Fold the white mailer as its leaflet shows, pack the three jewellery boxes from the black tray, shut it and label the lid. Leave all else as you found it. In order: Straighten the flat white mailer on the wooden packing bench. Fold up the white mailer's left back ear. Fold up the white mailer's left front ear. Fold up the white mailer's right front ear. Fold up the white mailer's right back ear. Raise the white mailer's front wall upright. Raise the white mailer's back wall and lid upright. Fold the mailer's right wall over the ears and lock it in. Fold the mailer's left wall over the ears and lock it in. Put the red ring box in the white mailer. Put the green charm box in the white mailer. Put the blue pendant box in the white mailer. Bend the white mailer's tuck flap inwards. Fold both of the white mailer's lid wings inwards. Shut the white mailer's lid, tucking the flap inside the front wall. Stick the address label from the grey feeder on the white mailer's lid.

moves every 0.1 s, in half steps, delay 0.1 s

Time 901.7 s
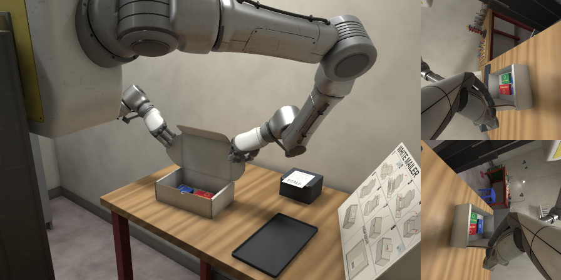C520 R527615509488576563402501480000t518539622i520557622m507547577r489543569e569516423 L467615543561576521468499595000t518461622i521446621m507453576r489456567e365520550

R478498491503536500500t502524489m500500497r500500497 L502500477503464497500t503476488i503518488m500500497r500499497
R478500491503536500500t502523489i504480486m500500497r500500497 L502498477503464497500t503477489m500500497r500499497
R476500494504536498500t502523489i505479485m500500497r500500497 L504500476501464496500t503477489m500500497r500499497
R477500495504536498500t502522490m500500497r500501497 L508500477501464496500t503477489m500500497r500499497
R477500498504536498500t502521490m500500497r500501497 L509500478504464496500t503477489m500500497
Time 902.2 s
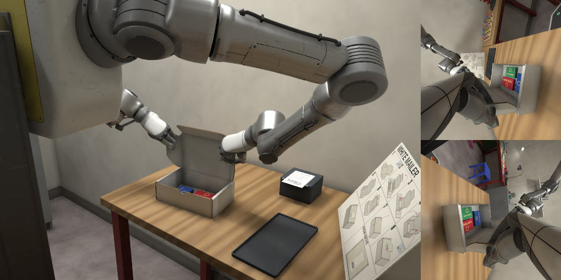C520 R522616507510575565401501514000t518542621i520557623m507548573r489544564e570526408 L468616538552575541439499579000t518459622i520445622m507453571r489455562e353532545

R479500499506534500500t502521490m500500497r500501497 L511500480504464496500t503478489m500499498r500499498
R477500501507534498500t501520490m500500497r500501498 L511500480504464496500t503478489m500499498r500499499
R477502501507536498500t501520490m500501497r500501499 L514502480504464496500t503478489
R476502502507536498500t501520490r500502499 L514502480505466494500t503478489
R476504502510534495500t501520490 L514504480510468493500t503478489
